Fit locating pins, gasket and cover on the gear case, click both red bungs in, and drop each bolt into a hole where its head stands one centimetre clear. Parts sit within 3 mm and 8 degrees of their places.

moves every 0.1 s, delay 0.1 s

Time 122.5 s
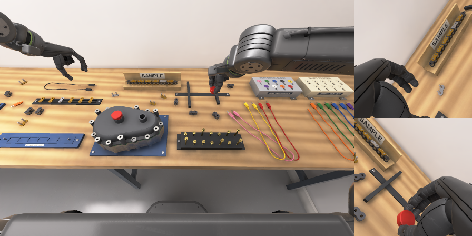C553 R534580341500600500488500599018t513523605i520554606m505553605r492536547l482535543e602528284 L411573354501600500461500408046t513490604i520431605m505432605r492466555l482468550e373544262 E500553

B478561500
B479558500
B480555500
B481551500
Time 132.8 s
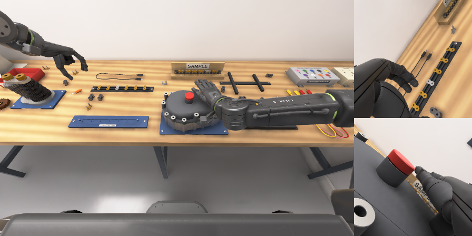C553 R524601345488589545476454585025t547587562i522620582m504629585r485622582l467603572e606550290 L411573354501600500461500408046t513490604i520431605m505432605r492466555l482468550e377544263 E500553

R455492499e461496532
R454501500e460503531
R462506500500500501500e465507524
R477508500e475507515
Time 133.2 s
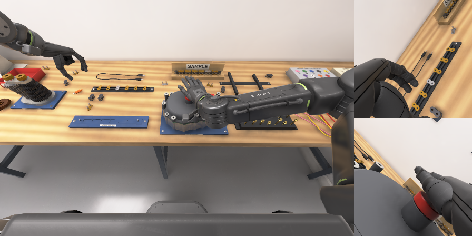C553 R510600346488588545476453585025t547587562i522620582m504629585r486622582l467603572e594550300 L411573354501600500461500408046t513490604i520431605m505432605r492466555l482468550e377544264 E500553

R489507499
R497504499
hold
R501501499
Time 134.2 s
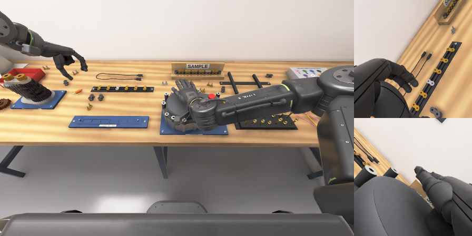C553 R506603346487588545477453585025t547587562i522620582m504629585r486622582l467603572e590552302 L411573354501600500461500408046t513490604i520431605m505432605r492466555l482468550e377544264 E500553

R501508499
R501510499
R501512499
R501513499
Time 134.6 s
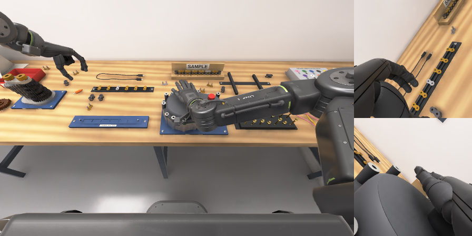C552 R506604346488588545476453585025t547587562i522620582m504629585r486622582l467603572e590553303 L411573354501600500461500408046t513490604i520431605m505432605r492466555l482468550e377545264 E500553

R501513499
R501514500
R501514500
hold
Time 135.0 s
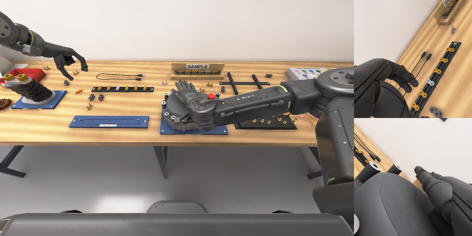C552 R506604347488589544476454585025t547587562i522620582m504629585r486622582l467603572e590553303 L411573354501600500461500408046t513490604i520431605m505432605r492466555l482468550e377545265 E500553

hold
R501503499501501501500
R501492499500500500500
R500477499e503487498
R500461499e502477497
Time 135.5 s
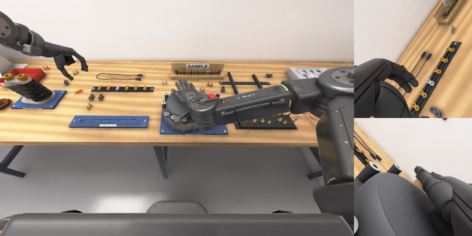C553 R507603346488590543475456586025t547587562i522620582m504629585r486622582l467603572e591551302 L411573354501600500461500408046t513490604i520431605m505432605r492466555l482468550e377544264 E500553

R501448497e505469494
R501443498e504467493
R501449498e505469492
R501461499
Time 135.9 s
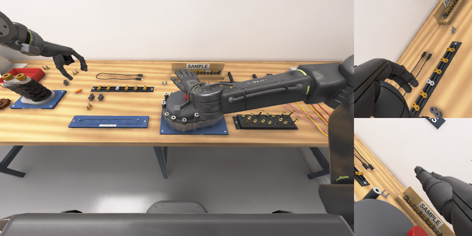C553 R506585346488589544476454586025t547587562i522620582m504629585r486622582l467603572e592540300 L411572354501600500461500408046t513490604i520431605m505432605r492466555l482468550e377544264 E500553

R501477499
hold
hold
hold
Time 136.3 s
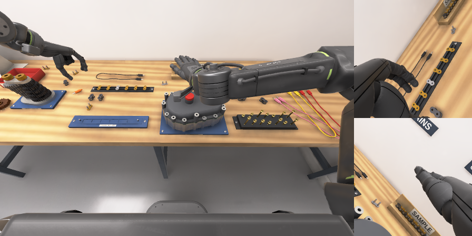C553 R506577345488589544476454585025t547587562i522620582m504629585r486622582l467603572e593537298 L411573354501600500461500408046t513490604i520431605m505432605r492466555l482468550e377544264 E500553

hold
Rt502498501i500499501
Rt515484510i499492508m500495505r500493507l500499501
Rt518460526i499485514m501482514r501461519l502482513
Rt500437537i498478517m501473517r504425504l509448511
Rt463424533i498479514m501468513r506425470l514434487
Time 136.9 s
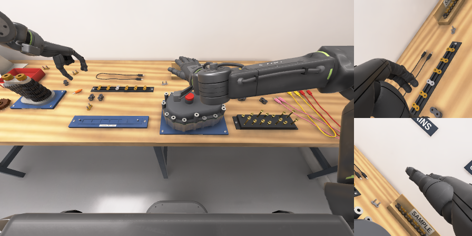C553 R506577345488589544476454585038t564563578i522610592m504617595r486596599l468592581e593537298 L411573354501600500461500408046t513490604i520431605m505432605r492466555l482468550e377544264 E500553

Rt450438518i499483509r505454457l511453467
Rt464462503l509482470
Rr500498490l504498487
Rt493494498r500500495l502500495
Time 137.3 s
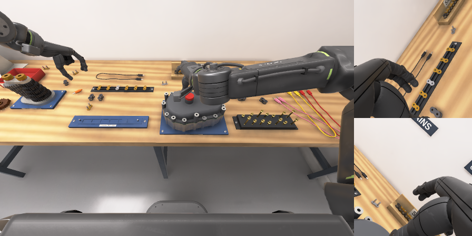C553 R506577345488589544476454585081t518493604i520590604m505591605r492534559l481533554e593537298 L411573354501600500461500408046t513490604i520431605m505432605r492466555l482468550e377544264 E500553

Rl501500496
R503499499499499500500t497507501i500490501m500493500
R507499498498497500500t499512501i500485501m500488500
R515499497496493499500t499514501i500486501m501487501
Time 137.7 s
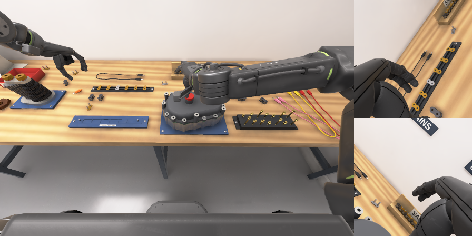C553 R507577345488589543475455586079t513493604i520583605m505586605r492534555l482533550e594537298 L411573354501600500461500408046t513490604i520431605m505432605r492466555l482468550e377544264 E500553

R525500496495490498500t499512500i500487500m501487500
R536502495494488498500t500512500i500488500m500488500
R545504493493488497500t500513500i500488500m500488500e544502461
R550506491493488497500t500512500i500488500m500488500e543504456
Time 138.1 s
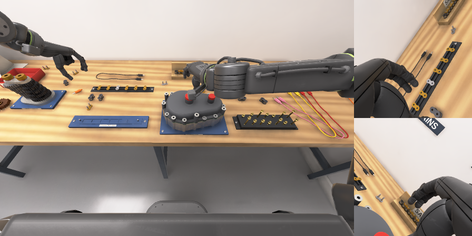C553 R516578344485592536464461585046t513509605i520566605m505570605r492534555l482533550e607538288 L411573354501600500461500408046t513490604i520431605m505432605r492466555l482468550e377544264 E500553

R552507491494489498500t500511500i500492500m500488500e539506454
R553509491495490498500t500509500i500494500m500490500e535509453
R553510492495490498500t500503500m500495500
R553513492495491497500t500502500i500499500m500499500
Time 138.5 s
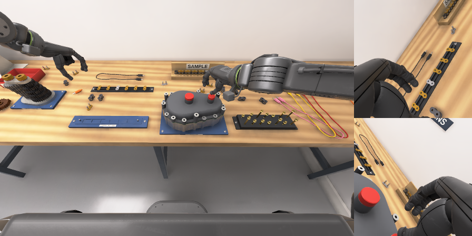C553 R534581341484595527451468581021t512522605i520555605m505556605r492534555l482533550e620540271 L411573354501600500461500408046t513490604i520431605m505432605r492466555l482468550e377545264 E500553

R552515492495491497500t500504499i499497499m500498499
R550518491495491496500t500502500i500499500m500499500
R548520492496490496500t500503499i500498500m500498500
R544522492496490496500t501507498i500497499m500497499r500500498l500500499
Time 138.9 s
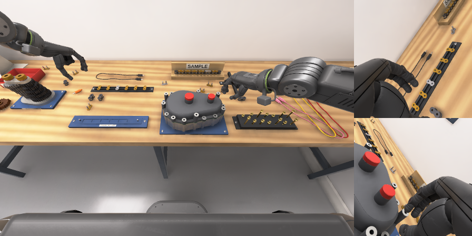C553 R552587338485597520441475577017t513525604i520553605m505554605r492534555l482533550e626546257 L411573354501600500461500408046t513490604i520431605m505432605r492466555l482468550e377544264 E500553

R539524493496491496500t500500501i500501500m500500501r500500501l500500501
R533525494496491496500t500498501m500501501r500500501l500500501
R527526495496491496500i500502501r500500501
R520527496496492496500
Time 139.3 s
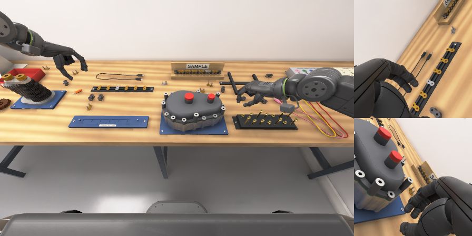C553 R566596336487598513432481571016t513526605i520554605m505554606r492534556l482533551e628551252 L411572354501600500461500408046t513490604i520431605m505432605r492466555l482468550e377544264 E500553

R514526497497493496500l500500499
R509523498498494497500
R506517498498496498500
R503510499499497499500
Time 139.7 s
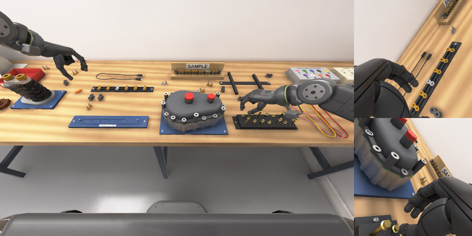C553 R571605335490599509426487566016t513525605i520554606m505554606r492534556l482533550e628552253 L411573354501600500461500408046t513490604i520431605m505432605r492466555l482468550e377544264 E500553

R501504499
R500501499
hold
hold
R500501499
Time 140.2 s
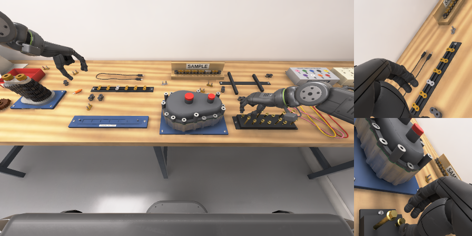C553 R571607335490599508424488564016t513525605i520554606m505554606r492534556l482533550e628552253 L411573354501600500461500408046t513490604i520431605m505432605r492466555l482468550e377544264 E500553

R500504499
R499508499
R499510499e498497504
R499509499500500499500
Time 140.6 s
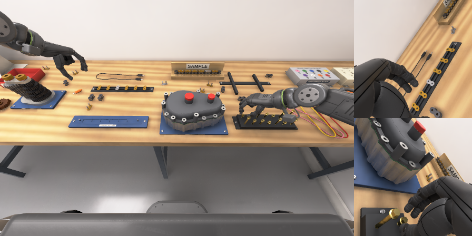C553 R571609335490599508424488564016t513525605i520554606m505554606r492534556l482533550e627552254 L411573354501600500461500408046t513490604i520431605m505432605r492466555l482468550e377544264 E500553

R500506500t500503500i500496500m500496500
Rt500506500i500494500m500494500
Ri500494500m500494500
Rt500505500i500494500m500494500
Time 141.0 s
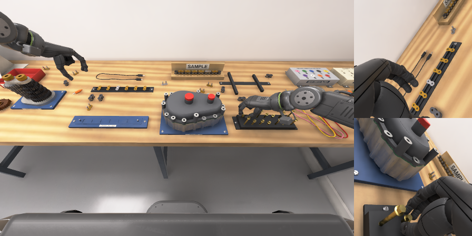C553 R571611335491599508424488564007t513529605i520549606m505549606r492534556l482533550e627552255 L411573354501600500461500408046t513490604i520431605m505432605r492466555l482468550e377545264 E500553

Rt500501500
Rt500505498i499497498m500497498
Rt501510496i499496498m499496497r500500498l501500498
Rt501514495i499495498m499495497
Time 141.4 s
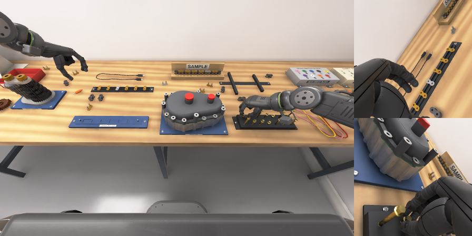C553 R571611335491599508424488564003t513531604i520546605m505546605r492534555l482533549e627552255 L411573354501600500461500408046t513490604i520431605m505432605r492466555l482468550e377545264 E500553

Rt501507498i499497499m500498499r500500497
R500497499t500504499l500500498
R499491499t500505499i499495498m500497499r500500498
R497481499t500507498i499494498m500496498r500500498l500500498
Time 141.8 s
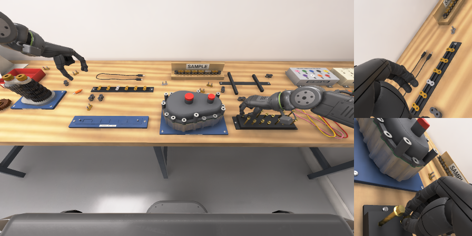C553 R571610335491599508424488564001t513533604i520546605m505546605r492533552l482533547e627552254 L411573354501600500461500408046t513490604i520431605m505432605r492466555l482468550e377545264 E500553

R494472498t501509497m500495498r500500498l501501498
R487465497501500499500t502510496i499494498m500494497r500500498
R478462497
R466462496501500498500r500501498l500500498
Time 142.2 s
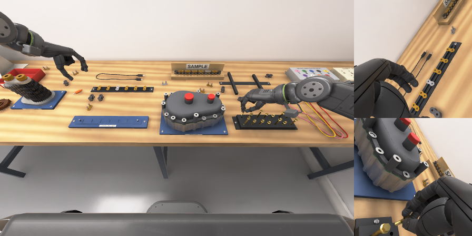C553 R567599335492599509424488564000t512534604i520545605m506546605r492533550l483534545e627550254 L411573354501600500461500408046t513490604i520431605m505432605r492466555l482468550e377545264 E500553

R456464495501500498500
R446468494502500498500e487474528
R439472494502500498500e482471535
R434476493t502509497i498495498r500501499l500501500e476467540
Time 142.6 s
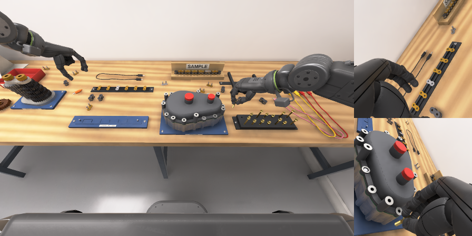C553 R549587334495599510424490564000t512534604i521545605m506546605r492534548l482534543e623541263 L411573354500600500461500408046t513490604i520431605m505432605r492466555l482468550e377544264 E500553

R431481492501500499500
R429486492501500499500
R429490492501500499500
R429495493502500499500r499501499l500501499e450474547
